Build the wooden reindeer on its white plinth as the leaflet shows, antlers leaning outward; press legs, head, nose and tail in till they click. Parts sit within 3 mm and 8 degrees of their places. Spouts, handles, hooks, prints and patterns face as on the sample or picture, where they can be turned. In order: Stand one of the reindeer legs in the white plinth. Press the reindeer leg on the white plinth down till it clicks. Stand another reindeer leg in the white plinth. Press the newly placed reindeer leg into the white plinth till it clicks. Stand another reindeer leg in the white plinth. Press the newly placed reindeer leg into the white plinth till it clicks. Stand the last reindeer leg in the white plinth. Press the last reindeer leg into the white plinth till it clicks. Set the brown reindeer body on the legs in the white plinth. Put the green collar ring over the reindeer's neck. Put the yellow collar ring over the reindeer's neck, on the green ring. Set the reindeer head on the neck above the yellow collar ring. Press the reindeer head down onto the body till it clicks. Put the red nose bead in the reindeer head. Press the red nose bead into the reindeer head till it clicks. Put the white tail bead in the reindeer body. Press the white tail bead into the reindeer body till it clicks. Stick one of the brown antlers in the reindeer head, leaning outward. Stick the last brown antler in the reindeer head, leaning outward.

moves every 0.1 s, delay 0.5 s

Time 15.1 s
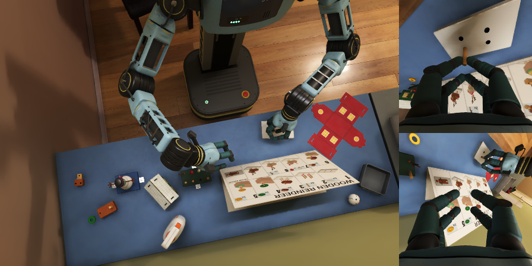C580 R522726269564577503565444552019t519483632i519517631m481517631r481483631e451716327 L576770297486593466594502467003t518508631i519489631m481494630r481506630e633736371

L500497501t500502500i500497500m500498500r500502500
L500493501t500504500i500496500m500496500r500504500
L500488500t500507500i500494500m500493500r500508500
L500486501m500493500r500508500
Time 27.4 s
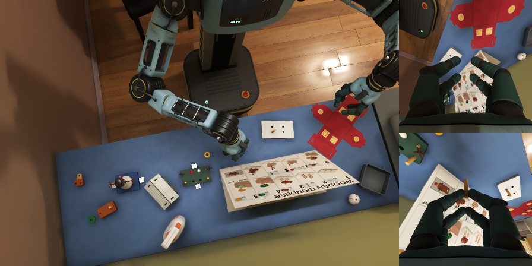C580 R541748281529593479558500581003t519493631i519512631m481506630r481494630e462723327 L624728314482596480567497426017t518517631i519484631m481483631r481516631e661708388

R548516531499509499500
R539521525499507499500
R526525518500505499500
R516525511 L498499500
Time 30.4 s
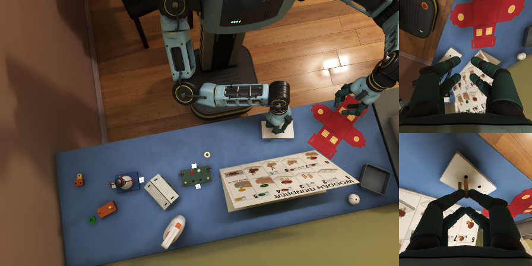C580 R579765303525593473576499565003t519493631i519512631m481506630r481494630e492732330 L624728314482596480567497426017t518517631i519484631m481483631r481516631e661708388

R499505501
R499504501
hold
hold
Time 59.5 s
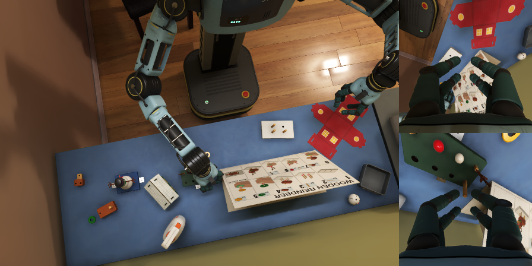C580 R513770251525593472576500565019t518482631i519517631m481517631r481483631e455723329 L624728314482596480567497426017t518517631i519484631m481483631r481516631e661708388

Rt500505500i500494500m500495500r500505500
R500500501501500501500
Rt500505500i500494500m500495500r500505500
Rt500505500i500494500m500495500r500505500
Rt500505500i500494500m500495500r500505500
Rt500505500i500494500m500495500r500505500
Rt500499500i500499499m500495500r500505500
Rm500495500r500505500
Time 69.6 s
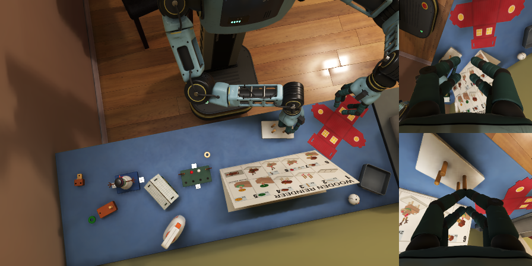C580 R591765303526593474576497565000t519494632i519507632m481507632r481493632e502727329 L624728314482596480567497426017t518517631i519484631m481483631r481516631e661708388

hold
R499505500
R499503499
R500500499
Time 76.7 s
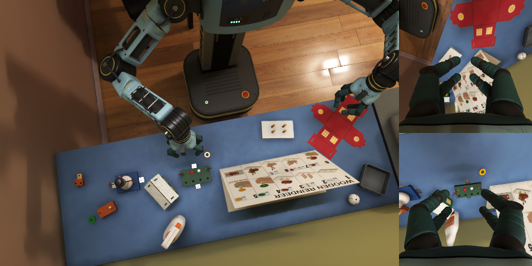C580 R491741278509597478599493509054t518465631i519535631m481535631r481465631e435715340 L624727313482596480567497426017t518517631i519484631m481483631r481516631e661708388

B544460496
B539464497
B532471497
B522480498
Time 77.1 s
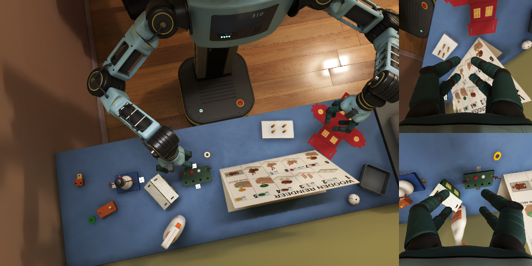C580 R478742259508597478599493508054t518465631i519535631m481535631r481465631e423716322 L611728293481596480567497426017t518517631i519484631m481483631r481516631e649708367

B511490499
hold
hold
hold
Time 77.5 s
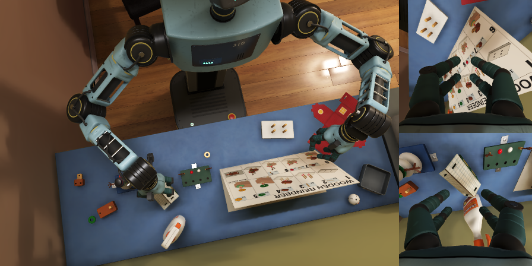C580 R465742242508597478599493507054t518465631i519535631m481535631r481465631e413715307 L599728275481596480566497425017t518517631i519484631m481483631r481516631e640708351

hold
hold
hold
L500499502
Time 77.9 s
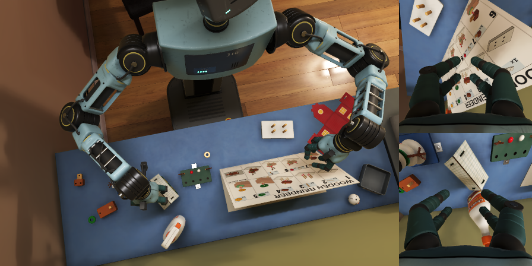C580 R462741238508597478600493507054t518465631i519535631m481535631r481465631e408715301 L597727271481596480566497425017t518517631i519484631m481483631r481516631e635708344

hold
hold
hold
R497500499500502500500
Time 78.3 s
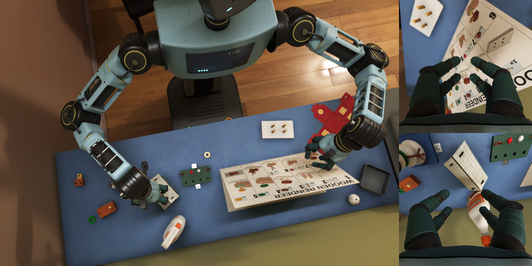C580 R462742237508597478600493507054t518465631i519535631m481535631r481465631e408715301 L596728270481596480566498425017t518517631i519484631m481483631r481516631e635708344

R494501497501504500500
R487502493501509501500
R482504489501512501500
R476505485502516501500
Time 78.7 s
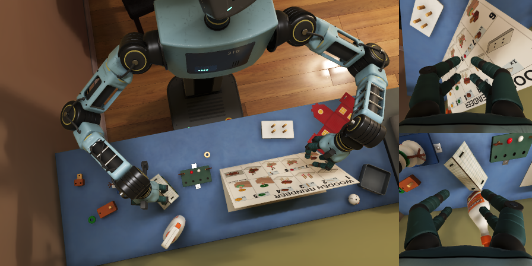C580 R462742237508597478600493507054t518465631i519535631m481535631r481465631e408715301 L597728270481596480566497425017t518517631i519484631m481483631r481516631e635708344

R472506482502519501500
R468506481502521502500
R467506481501521503500
R467507482501521503500
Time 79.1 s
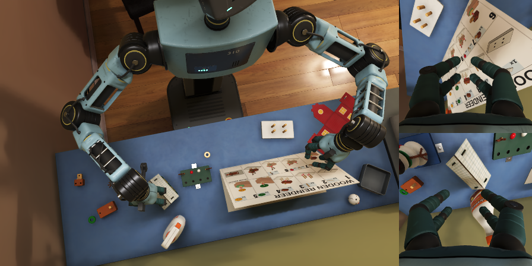C580 R460742236506598479600494501054t518465631i519535631m481535631r481465631e408715301 L596728270481596480566497425017t518517631i519484631m481483631r481516631e635708344

R467507483500521503500
R466509485500522503500
R466510487499522503500
R466512490499522503500
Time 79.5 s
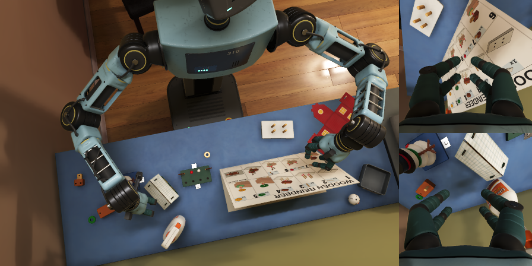C580 R448745228499598481597496475054t518465631i519535631m481535631r481465631e409715300 L596728270481596480566497425017t518517631i519484631m481483631r481516631e635708344

R467514492498521503500
R468518495498521503500
R468521498498521503500
R469525503498521503500
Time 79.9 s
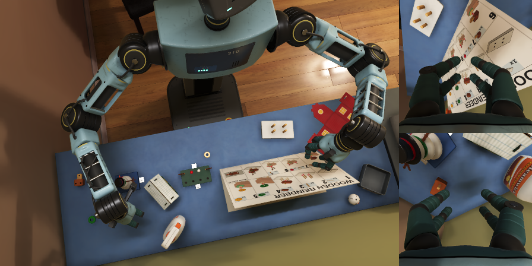C580 R438748223493598483589499454054t518465631i519535631m481535631r481465631e409714299 L596728270481596480566497425017t518517631i519484631m481483631r481516631e635708344

R470527506497521503500
R473528510497519503500
R477526511497516503500
R483520510498512502500
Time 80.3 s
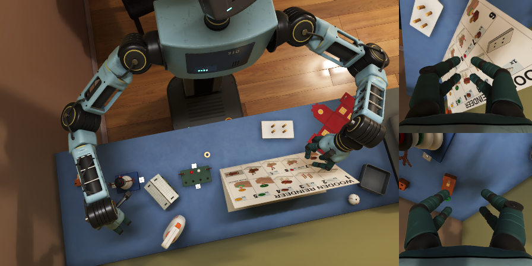C580 R427753220486598484574500433054t518465631i519535631m481535631r481465631e409715299 L596728270481596480566497425017t518517631i519484631m481483631r481516631e635708344

R489514507499509502500
R495508505
hold
hold
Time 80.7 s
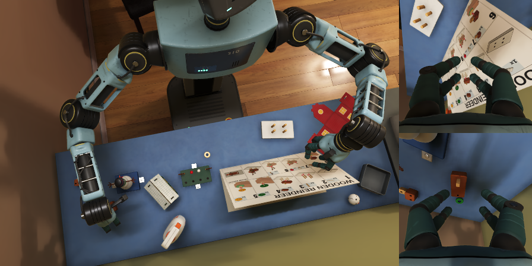C580 R415764223478597486554500416054t518465631i519535631m481535631r481465631e406717304 L596728270481596480566497425017t518517631i519484631m481483631r481516631e635708344

hold
hold
hold
hold
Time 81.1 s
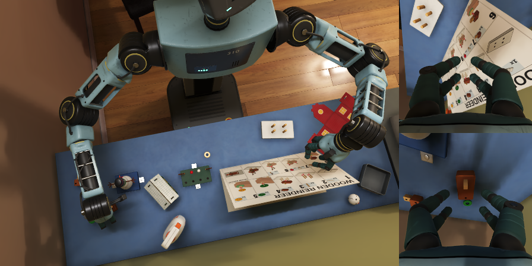C580 R412768224475596487547500412054t518465631i519535631m481535631r481465631e406718306 L596728270481596480566497425017t518517631i519484631m481483631r481516631e635708344

R500502501
R501505500
R501511500499500499500
R501515500
R500517501
R500517501
R500516501
R500514501
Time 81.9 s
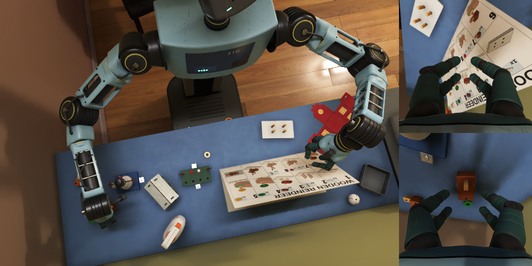C580 R412769224475596487547500412054t518465631i519535631m481535631r481465631e406718306 L596728270481596480566497425017t518517631i519484631m481483631r481516631e635708344

R500511501
R500507501
R500504501
hold
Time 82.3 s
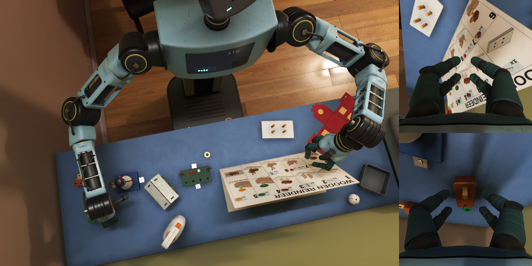C580 R413775224476596486547499412054t518465631i519535631m481535631r481465631e407720306 L596728270481596480566497425017t518517631i519484631m481483631r481516631e635708344

hold
hold
hold
hold
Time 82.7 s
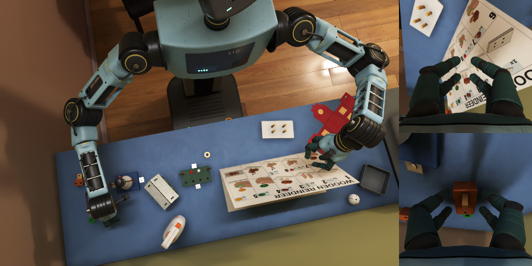C580 R413779224476596486547499412054t518465631i519535631m481535631r481465631e408721306 L596728270481596480566497425017t518517631i519484631m481483631r481516631e635708344

hold
R500500502t500505500i500495500m500495500r500505500
R501500502501500501500
Rt500505500i500495500m500495500r500505500
R501500501t500505500i500495500m500495500r500505500
R500500501t500505500i500495500m500495500r500505500
Rt500505500i500495500m500495500r500505500
Rt500505500i500495500m500495500r500505500
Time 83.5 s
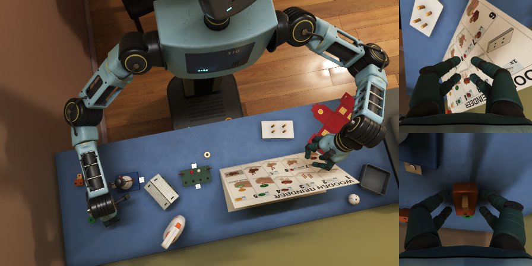C580 R413779224476596486547499412053t518465631i519535631m481535631r481465631e408721306 L596728270481596480566497425017t518517631i519484631m481483631r481516631e635708344

Rt500502500i500495500m500495500r500505500
Ri500498500m500498500r500502500
Rt500505498i500493498m500493498r500507498
Rt500508498i500488497m500488497r500512497
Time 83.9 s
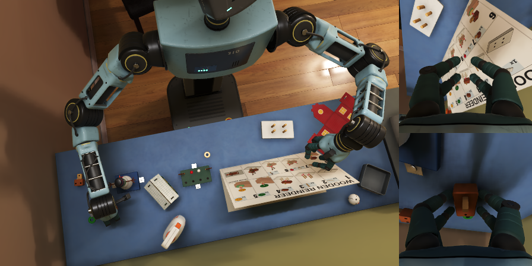C580 R413779225475596487547501412041t518472631i519529631m481529631r481471631e408721306 L596728270481596480566497425017t518517631i519484631m481483631r481516631e635708344

Rt500510497i500485496m500486496r500514496
Rt500509498
hold
R500497501
R500493501i500486496
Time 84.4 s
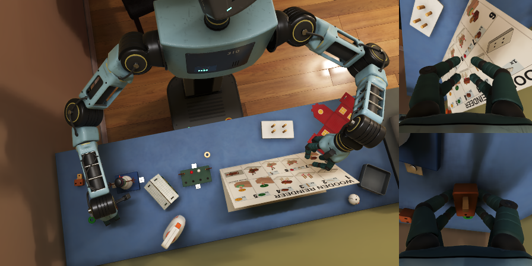C580 R413779225475596487547500412036t518475631i519526631m481526631r481474631e408721306 L596728270481596480566497425017t518517631i519484631m481483631r481516631e635708344

R500484501
R500475501
R502465501500499500500
R505458501500498500500
R512456501501495499500
R519459502503491499500
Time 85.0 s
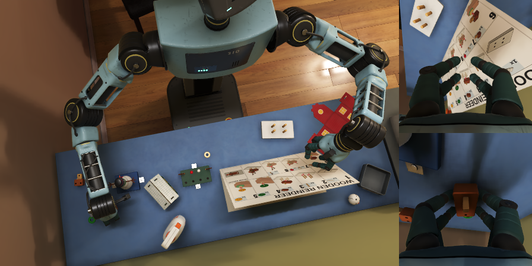C580 R413778225475596487547500412034t518475631i519526631m481526631r481475631e407721306 L596728270481596480566497425017t518517631i519484631m481483631r481516631e635708344

R530466503504486499500
R538472505505482499500
R544477507506479498500
R546480510506478498500
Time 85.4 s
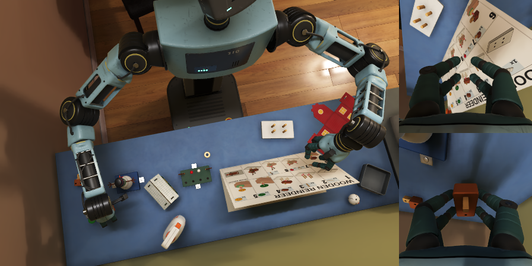C580 R414766225476596487549500413034t518475631i519526631m481526631r481475631e406718306 L596728270481596480566497425017t518517631i519484631m481483631r481516631e635708344

R547482512506477498500e510498487
R548484514505477498500e507492487
R548486515505477497500e504488488
R548488517505477497500e504486488
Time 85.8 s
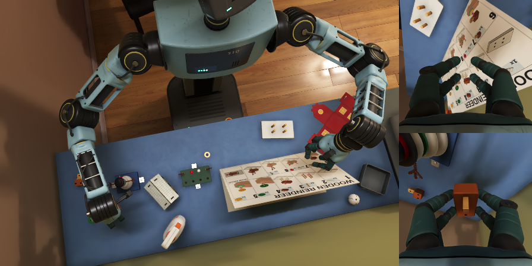C580 R426754226480597488565504424034t518475631i519526631m481526631r481475631e408716302 L596728270481596480566497425017t518517631i519484631m481483631r481516631e635708344

R548490520505477497500e505487488
R549491522504477497500e506486487
R549492523504477497500e507487487
R549493524504477497500e510489486
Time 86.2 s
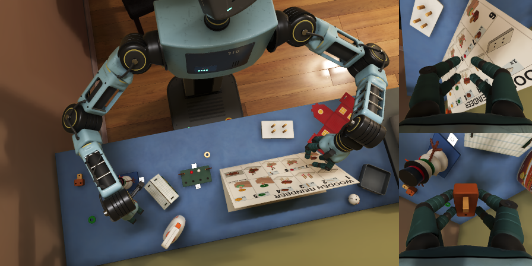C580 R443748230485598489583507445034t518475631i519526631m481526631r481475631e410714298 L596728270481596480566497425017t518517631i519484631m481483631r481516631e635708344

R550495525504477497500e512494487
R550496527503477496500e515494486
R550497528503477496500e517497486
R550498529502477496500e519500486
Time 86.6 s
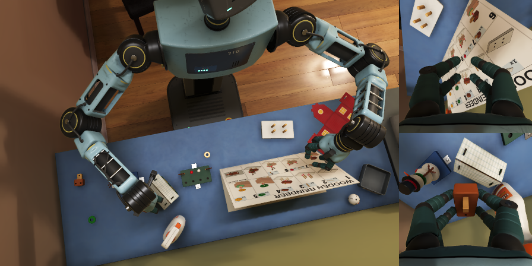C580 R458746236490599490594507467034t518475631i519526631m481526631r481475631e411710295 L596728270481596480566497425017t518517631i519484631m481483631r481516631e635708344

R551500530502477496500e521497485
R551501531502477496500e523498485
R550502532502477496500
R550503532501477496500
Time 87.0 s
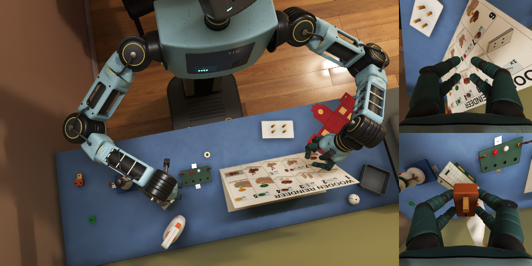C580 R475744244495600492600505494034t518475631i519526631m481526631r481475631e415707290 L597728270481596480566497425017t518517631i519484631m481483631r481516631e635708344

R551503532500477496500
R551504533500477496500
R551504533500477496500
R550505533500477496500
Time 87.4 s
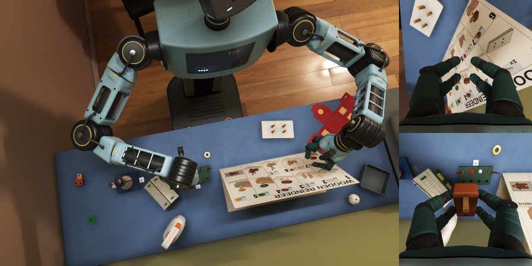C580 R493744254501600493598501522034t518475631i519526631m481526631r481475631e422706285 L597728270481596480566497425017t518517631i519484631m481483631r481516631e635708344

R550506533499477496500
R550507533499477496500
R551508532499477496500
R551508532499477495500
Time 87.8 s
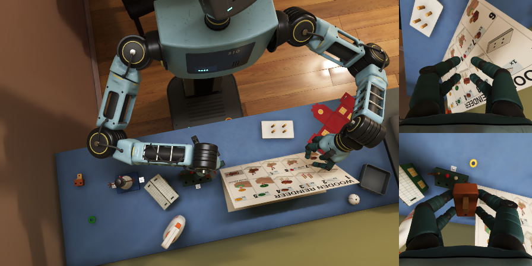C580 R511745265506600495588497548034t518475631i519526631m481526631r481475631e433709280 L597728270481596480566497425017t518517631i519484631m481483631r481516631e635708344

R551509532498477495500
R550510531497478495500
R550510530497478495500
R551510529497478495500
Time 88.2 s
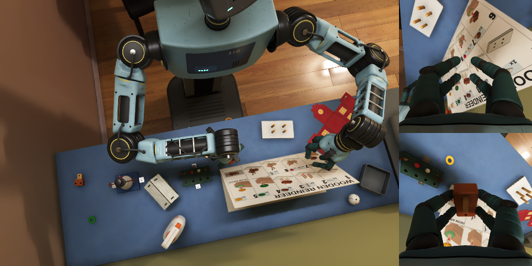C580 R531748277512599496569494573034t518475631i519526631m481526631r481475631e450712277 L597728270481596480566497425017t518517631i519484631m481483631r481516631e635708344

R551510529497477495500
R551511528497477495500
R550512526496478494500
R548512524496479494500
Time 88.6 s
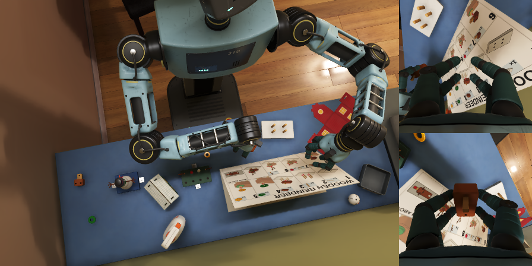C580 R547751286517599498549494587034t518475631i519526631m481526631r481475631e462713278 L597728270481596480566497425017t518517631i519484631m481483631r481516631e635708344

R542513520496482495500
R534513516497485496500
R522512510498490497500
R512509505498494497500
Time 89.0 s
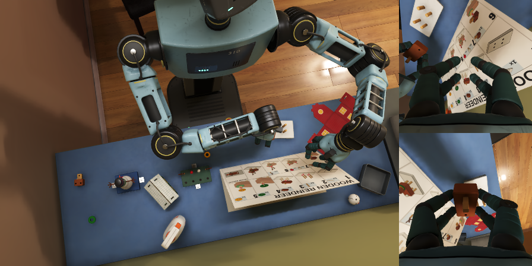C580 R565755296521598500523495597034t518475631i519526631m481526631r481475631e477713281 L597728270481596480566497425017t518517631i519484631m481483631r481516631e635708344

R504505502
R501502501
hold
hold
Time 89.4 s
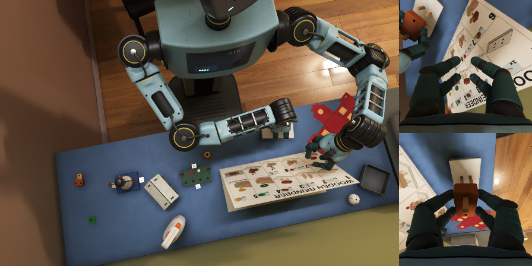C580 R580760303526597501502499600034t518475631i519526631m481526631r481475631e490712287 L597728270481596480566497425017t518517631i519484631m481483631r481516631e635708344

hold
hold
hold
hold
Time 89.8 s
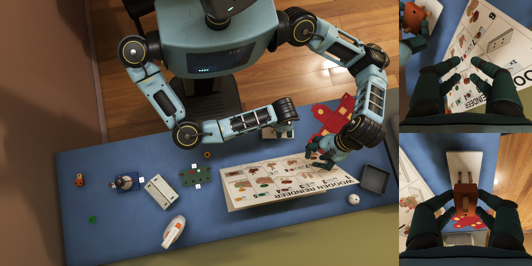C580 R582762304528596500498500600034t518475631i519526631m481526631r481475631e492713289 L597728270481596480566497425017t518517631i519484631m481483631r481516631e635708344

hold
R498499501
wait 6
R498501500
R498503500
R498505500
R498507500
R498508500
R498508500
R499508500
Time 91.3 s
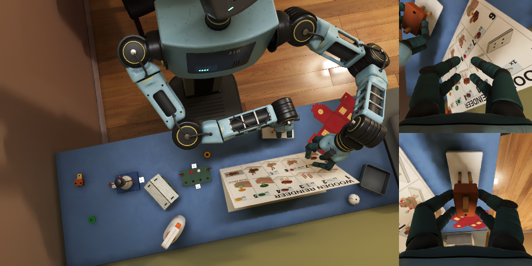C580 R582762304528596500498500600034t518475631i519526631m481526631r481475631e492713288 L597728270481596480566497425017t518517631i519484631m481483631r481516631e635708344

R499508500
R499509501
R499508501
R499508501
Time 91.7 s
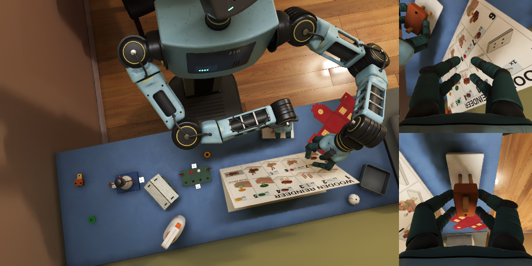C580 R582764303528596500498500600034t518475631i519526631m481526631r481475631e491714289 L597728270481596480566497425017t518517631i519484631m481483631r481516631e635708344

R499506501
hold
hold
hold
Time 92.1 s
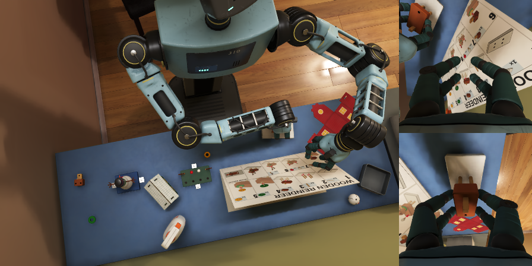C580 R582767303528596500498500600034t518475631i519526631m481526631r481475631e491715289 L597728270481596480566497425017t518517631i519484631m481483631r481516631e635708344

hold
hold
hold
hold
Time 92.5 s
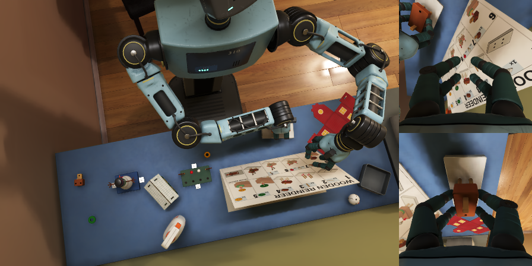C580 R582769303528596500498500600035t518475631i519526631m481526631r481475631e491716289 L597728270481596480566497425017t518517631i519484631m481483631r481516631e635708344

Rt500504499i500493498m500493498r500507498
Rt500501500i500501500m500501500r500501500
R499500500t500498500i500502500m500502500r500498500
Rt500496500i500504500m500504500r500496500
R499499501t500490500i500509500m500509500r500490500
R498497501i500509500m500509500r500490500
R498492501i500506500m500506500r500493500
R499488501
R499481501
R499476501
R499474500
R499474500
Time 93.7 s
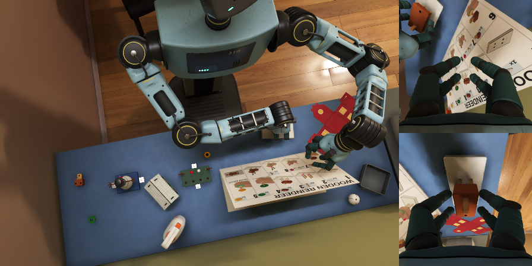C580 R582769303528596500498500600050t518467631i519533631m481533631r481467631e491716289 L597728270481596480566497425017t518517631i519484631m481483631r481516631e635708344

R499479501
R499485501
R499492501
hold
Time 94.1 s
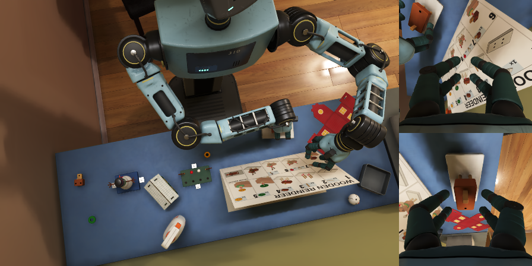C580 R582763303528596500498500600055t518465631i519536631m481535631r481465631e491714288 L597728270481596480566497425017t518517631i519484631m481483631r481516631e635708344

hold
hold
hold
hold
